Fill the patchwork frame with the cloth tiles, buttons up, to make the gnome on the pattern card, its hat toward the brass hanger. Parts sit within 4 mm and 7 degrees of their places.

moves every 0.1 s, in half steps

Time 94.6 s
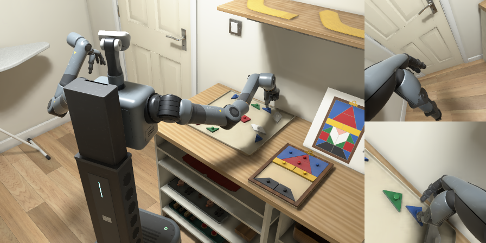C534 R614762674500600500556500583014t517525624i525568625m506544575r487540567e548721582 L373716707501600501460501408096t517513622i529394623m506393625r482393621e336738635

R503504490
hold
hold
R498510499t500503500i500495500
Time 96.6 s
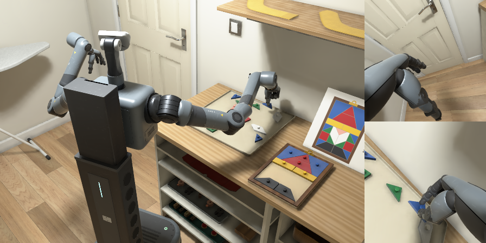C534 R612754664500600500551500586002t517532623i524557625m506544570r487541563e551721570 L373716707501600501460501408096t517513622i529394623m506393625r482393621e336738635

R475500384499478502500
R470500376499476502500
R470500378499476502500
R472502379499476502500
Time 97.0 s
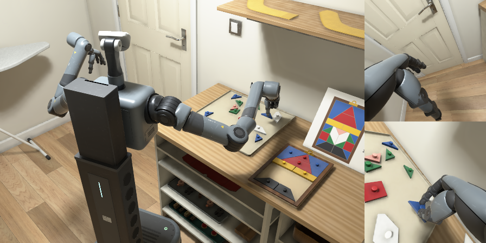C534 R606754638501600501535499594002t517532623i524557625m506544570r487541563e551721541 L373716707501600501460501408096t517513622i529394623m506393625r482393621e336738635

R472502379499474504500
R472502377499474504500
R472502377499476502500
R472502377498476501500
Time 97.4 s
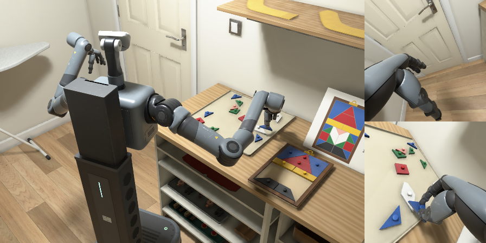C534 R600754612501600501517499598002t517532623i524557625m506544570r487541563e542722520 L373716707501600501460501408096t517513622i529394623m506393625r482393621e336738635

R472502377497476503500
R472502377499476504500
R474502377499476502500
R474502377499476502500
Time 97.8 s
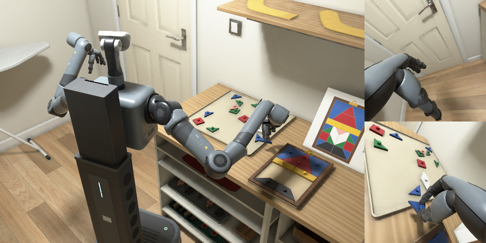C534 R594754585501600501500499600002t517532623i524557625m506544570r487541563e530725507 L373716707501600501460501408096t517513622i529394623m506393625r482393621e336738635

R473502375499476502500
R473502375499474502500
R472502377497476503500
R475504382497478503500
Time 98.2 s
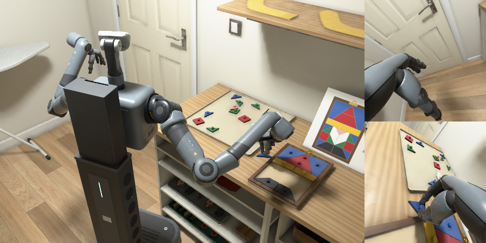C534 R589754562501600501483499599002t517532623i524557625m506544570r487541563e519726498 L373716707501600501460501408096t517513622i529394623m506393625r482393621e336738635

R477508391499478502500
R481516414499482502500
R487524441499488502500
R494524469
